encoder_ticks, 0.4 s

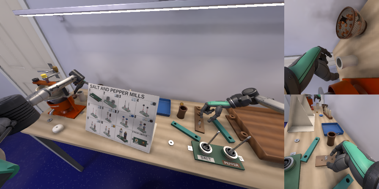R joints 83 44 -97 49 141 -74 -53, 549 -254 63, -40 28 -87, 58 82 -1, 13, tips 15 27 124, 15 67 126, 6 44 74, -10 40 66, -21 39 60. L joints 74 54 -70 48 32 -55 12, 607 649 104, -18 61 -77, -96 -27 0, 43, tips 15 -7 124, 15 -87 126, 6 -43 74, -10 -40 66, -22 -39 60. Torso joints 291. Base. Camera 122 20 510, 78 19 -60, 22 -98 -2
2997,2545,950,2606,3651,1211,1443,13,15,27,124,15,67,126,6,44,74,-10,40,66,-21,39,60,2887,2662,1254,2596,2417,1426,2185,43,15,-7,124,15,-87,126,6,-43,74,-10,-40,66,-22,-39,60,291,0,0,2048

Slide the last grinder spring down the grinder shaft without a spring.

2998,2506,951,2558,3640,1193,1419,14,15,27,124,15,67,126,6,44,74,-10,40,65,-21,39,59,2885,2664,1253,2596,2415,1432,2188,43,15,-7,124,15,-87,126,6,-43,74,-10,-40,66,-21,-39,60,291,0,0,2048
